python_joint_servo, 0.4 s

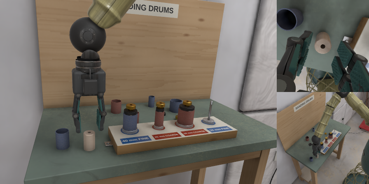R joints 132 7 31 112 -49 -37 83, 658 -17 942, 0 0 -100, -40 -91 0, 46. Torso joints 672. Camera 198 245 1180, 69 -67 -27, -68 -73 5
arm.servo_j([2.301, 0.128, 0.539, 1.946, -0.855, -0.649, 1.455])
arm.gripper.move(0.046)
torso.move(0.672)

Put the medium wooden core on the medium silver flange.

arm.servo_j([2.258, 0.105, 0.518, 1.937, -0.888, -0.606, 1.481])
